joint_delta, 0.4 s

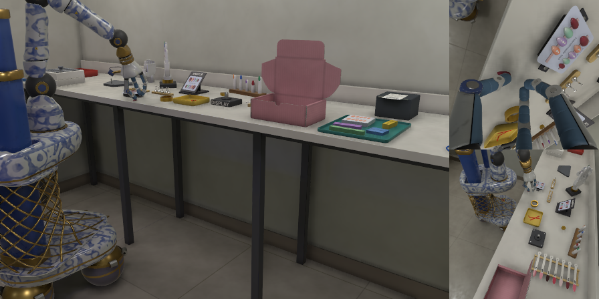R joints 49 -1 -7 128 20 36 -47, 320 -295 829, 35 -15 -93, 85 -37 37, 18, tips 0 -33 145, 8 4 147, -7 5 147. Torso joints 331. Base. Camera -1387 -1100 1153, 92 23 -30, 24 -97 -1

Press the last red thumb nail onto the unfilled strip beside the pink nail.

R501499499503502500496501t500496501i499500500m500500500 B500500500
